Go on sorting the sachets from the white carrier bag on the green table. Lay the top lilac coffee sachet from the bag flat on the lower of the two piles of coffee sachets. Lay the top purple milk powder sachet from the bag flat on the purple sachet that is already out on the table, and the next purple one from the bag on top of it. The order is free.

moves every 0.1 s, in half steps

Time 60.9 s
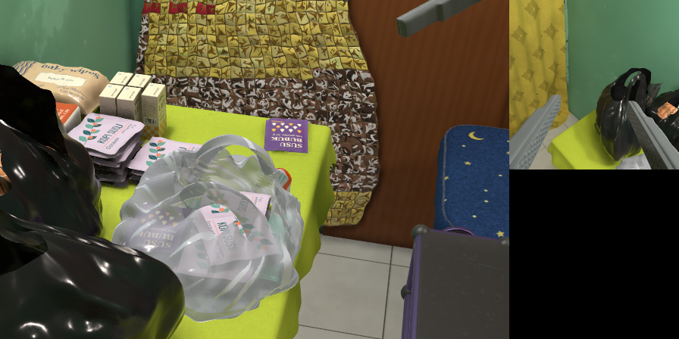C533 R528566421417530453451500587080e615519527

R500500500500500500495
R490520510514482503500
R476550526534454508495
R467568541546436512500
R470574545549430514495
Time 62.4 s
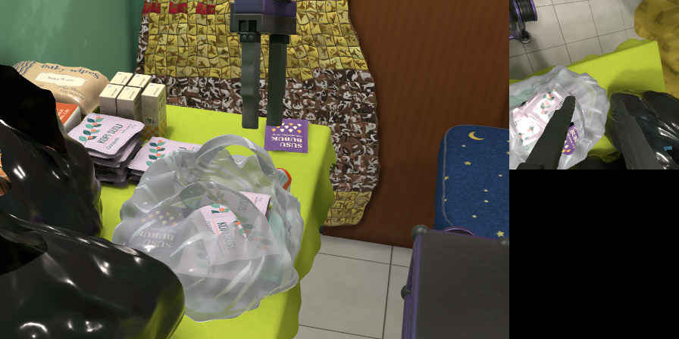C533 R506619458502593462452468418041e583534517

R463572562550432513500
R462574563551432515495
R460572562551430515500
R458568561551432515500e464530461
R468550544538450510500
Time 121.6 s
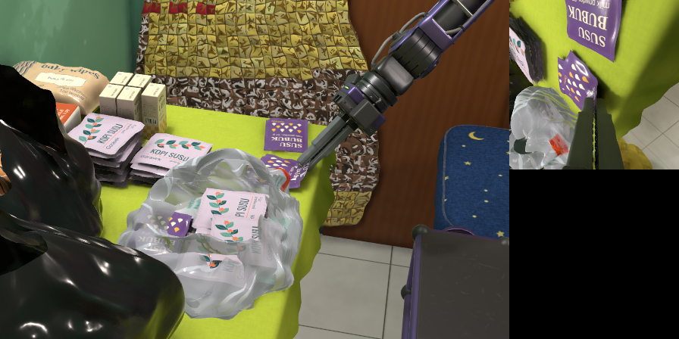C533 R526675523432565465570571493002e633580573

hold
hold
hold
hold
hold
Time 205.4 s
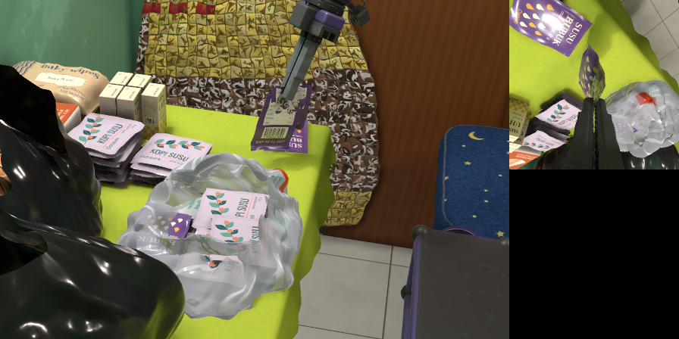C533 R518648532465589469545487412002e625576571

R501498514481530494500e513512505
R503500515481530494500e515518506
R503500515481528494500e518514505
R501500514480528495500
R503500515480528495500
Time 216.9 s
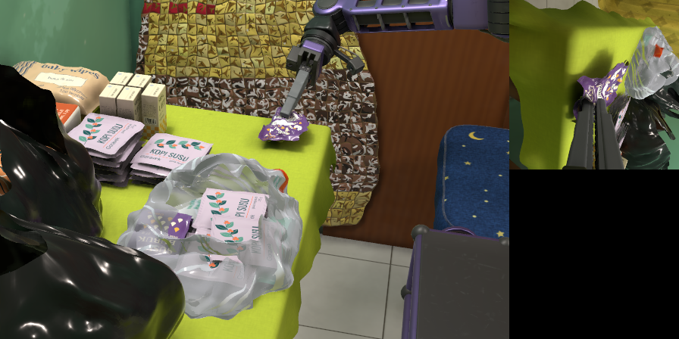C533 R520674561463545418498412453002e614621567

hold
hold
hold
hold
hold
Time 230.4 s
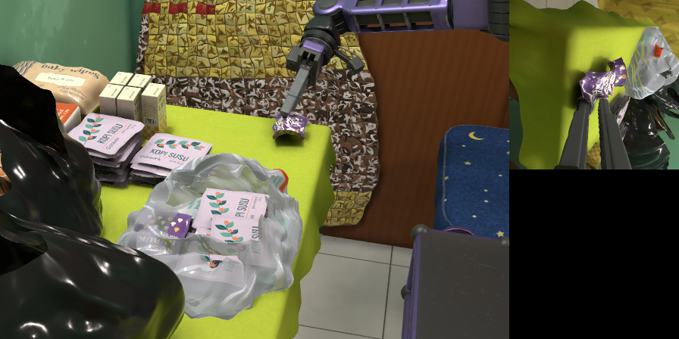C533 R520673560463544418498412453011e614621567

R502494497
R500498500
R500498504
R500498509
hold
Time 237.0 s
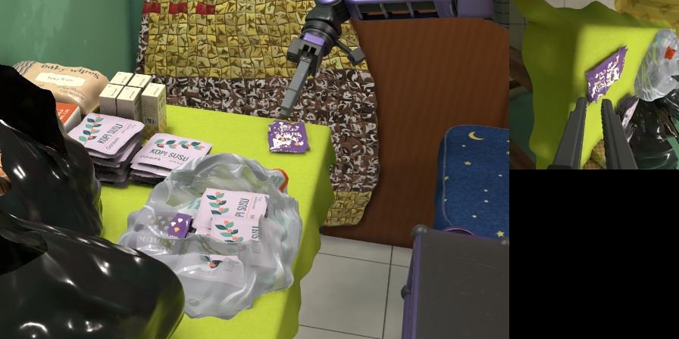C533 R520673565464555425497419442017e616616569

R501502523517500498503e504488505
R501492523
R502480522503500499506
R501462519
R500444516500500500504
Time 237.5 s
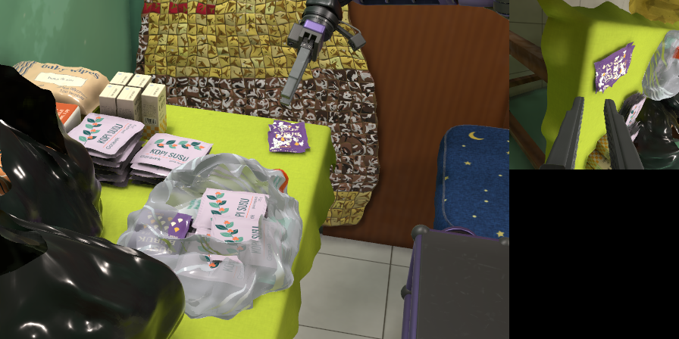C533 R520669571464561429497423436024e616612569

R500434509
R501436503
R500460500
R502486501
hold
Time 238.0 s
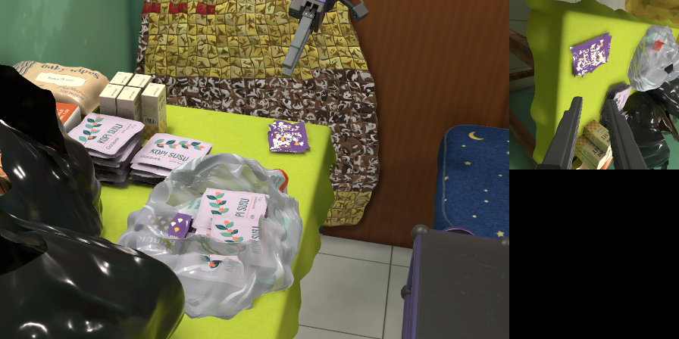C533 R521657572464561429496423436028e617605571

R500500500
hold
hold
hold
hold
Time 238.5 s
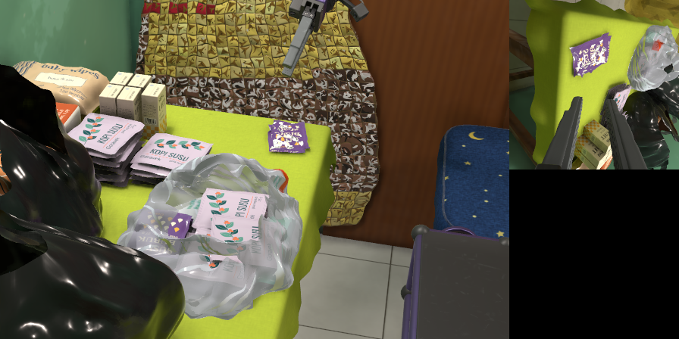C533 R520656572464561429497423436028e617605571

hold
hold
hold
hold
hold
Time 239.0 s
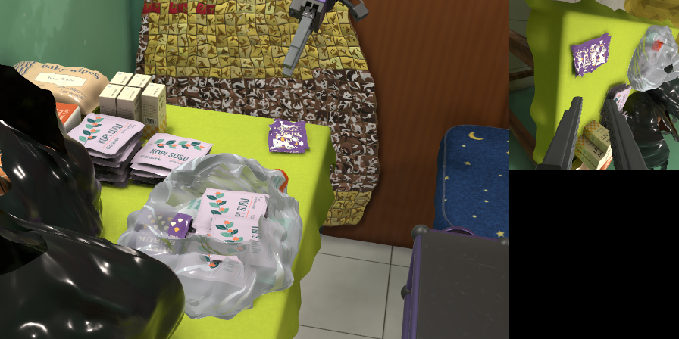C533 R521657572464561429497423436028e617605571

hold
hold
hold
hold
hold
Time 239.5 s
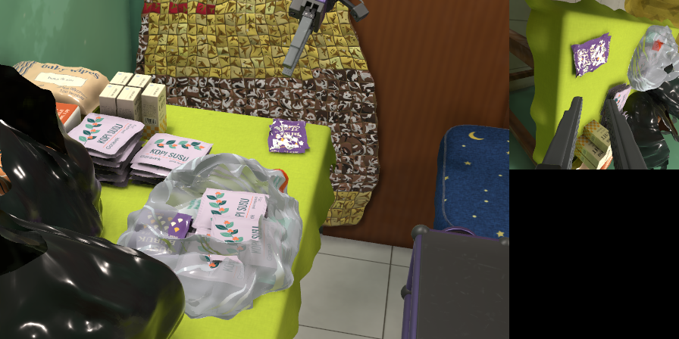C533 R521657572464561429497423436028e617605571

hold
hold
hold
hold
hold
hold
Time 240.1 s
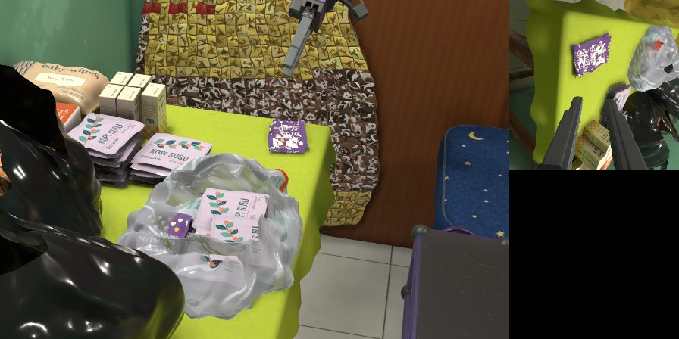C533 R521657572464561429497423436028e617605571

hold
hold
hold
hold
hold
hold
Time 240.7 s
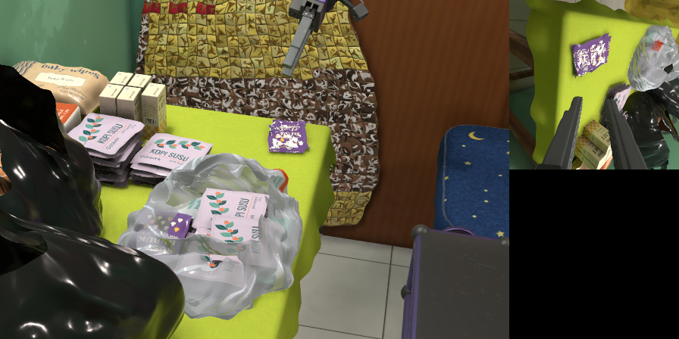C533 R521657572464561429497423436028e617605571

hold
hold
hold
hold
hold
hold
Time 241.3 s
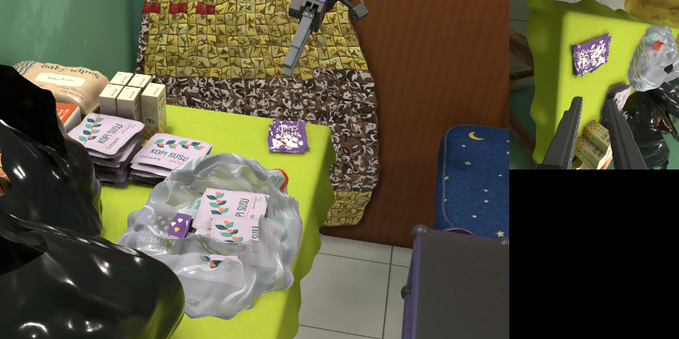C533 R521657572464561429497423436028e617605571

hold
hold
hold
hold
hold
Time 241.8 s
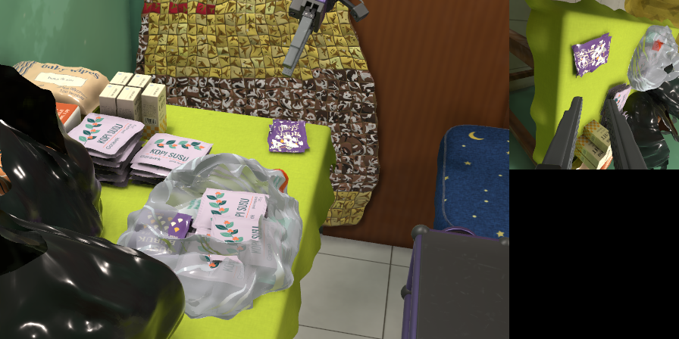C533 R521657572464561429497423436028e617605571

hold
hold
hold
hold
hold
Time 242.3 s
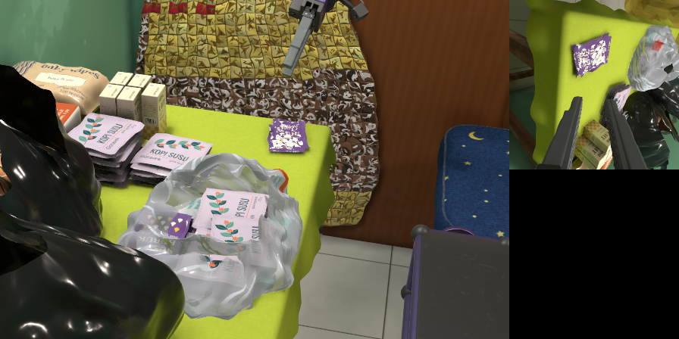C533 R521657572464561429497423436028e617605571

hold
hold
hold
hold
hold
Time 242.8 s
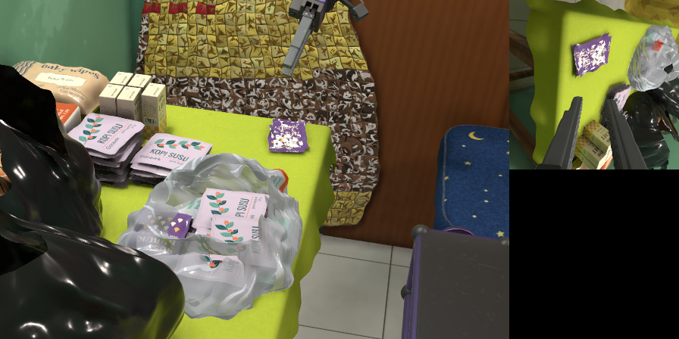C533 R521657572464561429497423436028e617605571

hold
hold
hold
hold
hold
hold
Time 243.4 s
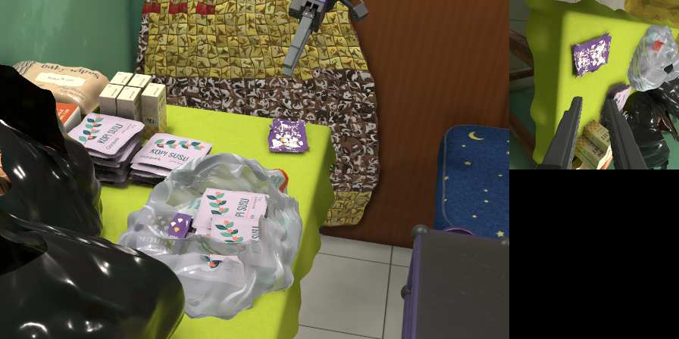C533 R521657572464561429497423436028e617605571

hold
hold
hold
hold
hold
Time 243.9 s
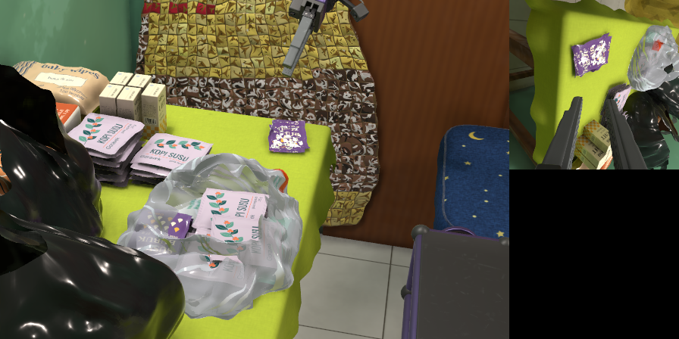C533 R521657572464561429497423436028e617605571

hold
hold
hold
hold
hold
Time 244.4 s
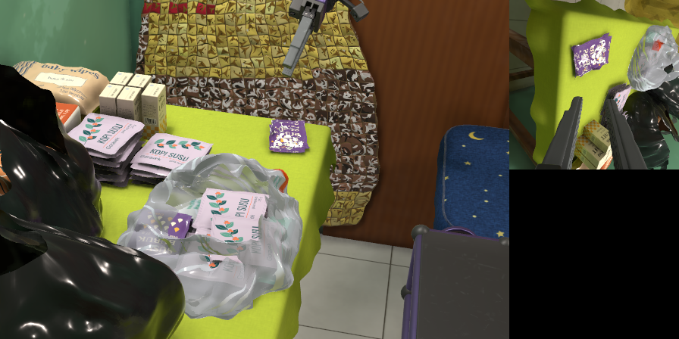C533 R521657572464561429497423436028e617605571

hold
hold
hold
hold
hold
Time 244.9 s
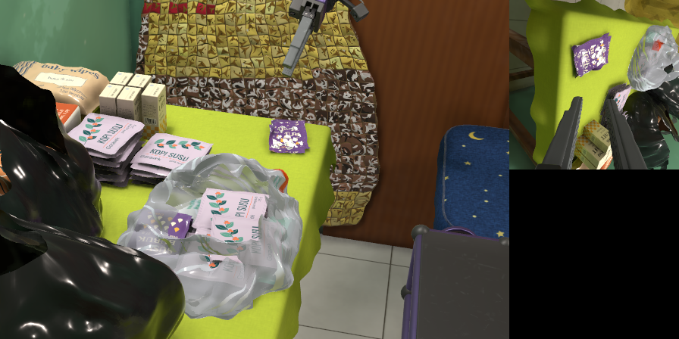C533 R521657572464561429497423436028e617605571

hold
hold
hold
hold
hold
hold
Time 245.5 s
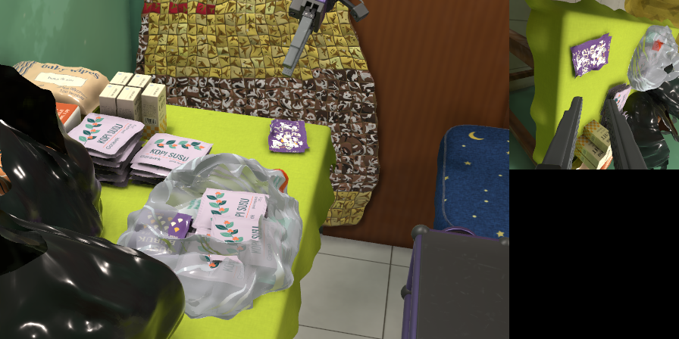C533 R521657572464561429497423436028e617605571

hold
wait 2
R504478505500500500526
R507456508500500500540e512486502
R508448509500500500540e511478504
R507454508500500500535e507476504
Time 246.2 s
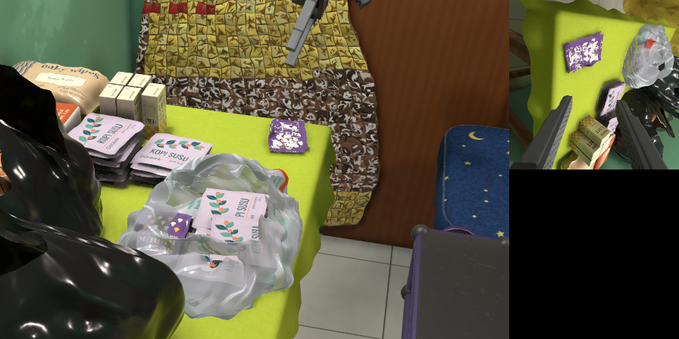C533 R522649574464561429496423436059e619602572

R504470505
hold
R500500500
hold
hold
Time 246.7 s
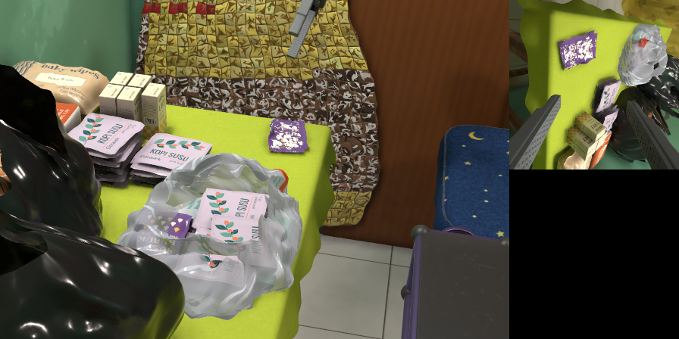C533 R522645574464561429496423436080e619600572

hold
hold
hold
hold
hold
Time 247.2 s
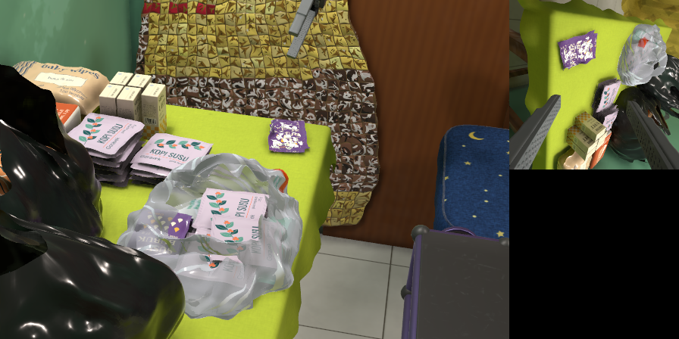C533 R522645574464561429497423436080e619600572

done
